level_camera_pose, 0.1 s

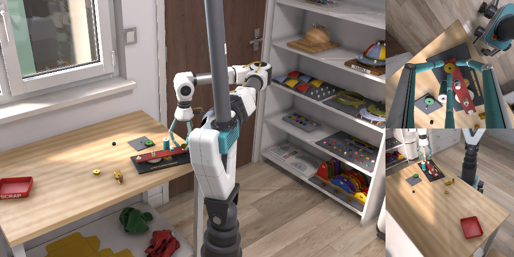R -31 1018 1671, 0 100 0, -49 0 -87, 36, tips 0 -24 199, 21 12 199, -21 12 200. Base. Camera 1854, 0 49 87, 100 -1 0
R492754668500600500451500413036t500500500i500500500m500500500 B500500500

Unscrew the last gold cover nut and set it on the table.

R492754668500600500433500426036
